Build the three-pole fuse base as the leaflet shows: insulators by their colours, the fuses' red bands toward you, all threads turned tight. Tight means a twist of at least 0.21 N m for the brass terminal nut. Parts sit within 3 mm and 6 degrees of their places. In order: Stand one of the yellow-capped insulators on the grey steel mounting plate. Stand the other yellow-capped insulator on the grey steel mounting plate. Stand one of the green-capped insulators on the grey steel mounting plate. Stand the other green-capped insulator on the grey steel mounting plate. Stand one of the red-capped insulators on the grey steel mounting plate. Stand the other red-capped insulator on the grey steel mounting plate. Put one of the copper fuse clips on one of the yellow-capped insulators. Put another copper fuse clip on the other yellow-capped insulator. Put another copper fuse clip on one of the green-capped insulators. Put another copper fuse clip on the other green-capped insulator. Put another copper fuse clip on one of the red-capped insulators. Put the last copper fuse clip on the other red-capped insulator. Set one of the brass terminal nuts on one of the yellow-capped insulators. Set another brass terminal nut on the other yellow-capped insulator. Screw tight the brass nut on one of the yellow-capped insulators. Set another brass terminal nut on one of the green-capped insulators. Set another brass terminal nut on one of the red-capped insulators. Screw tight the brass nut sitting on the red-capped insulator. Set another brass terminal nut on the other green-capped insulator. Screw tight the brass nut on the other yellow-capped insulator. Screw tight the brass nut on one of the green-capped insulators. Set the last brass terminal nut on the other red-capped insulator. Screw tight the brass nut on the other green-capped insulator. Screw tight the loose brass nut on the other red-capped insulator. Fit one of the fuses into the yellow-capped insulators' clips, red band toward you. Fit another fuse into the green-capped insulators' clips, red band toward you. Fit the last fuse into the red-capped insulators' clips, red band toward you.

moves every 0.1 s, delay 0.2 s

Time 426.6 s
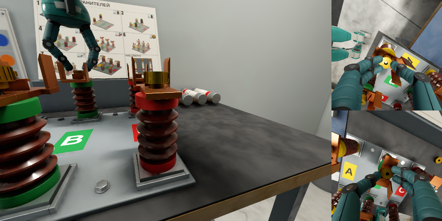C517 R445496337499600500565500576023t500479645i512519646m488520647e516451320 L429496268500600501438500578015t500517645i512484646m488485646e380430212

R501501500499441499500t500504500i500496500m500495500 L500502500500559499500
R501503500500441499500i500496500 L501502500500559499500
R500506501500445500500 L500502500500559500500t500497499i500504498m500503499e500504503
R500504501499467500500t500504500i500496500m500496499 L500502500500559500500
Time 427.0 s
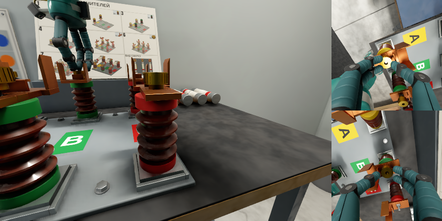C517 R445496337500600500481500598024t500479645i512520646m488520647e516452320 L430496268501600500522499598015t500517645i512484646m488485646e379433212

R500502500500495500500t500503499i500498500 L500501500500555500500i500503499
R499501500500526500500t500506498i500496499m500495498 L500501501500533500500t500499500i500501500m500501500
R499501500500548500500t500507497 L500501501500506500500t500501500i500498501m500499500
R499501500500557500500t500508497i500495498m500493498 L499498501500478500500t500503500i500497500m500497500
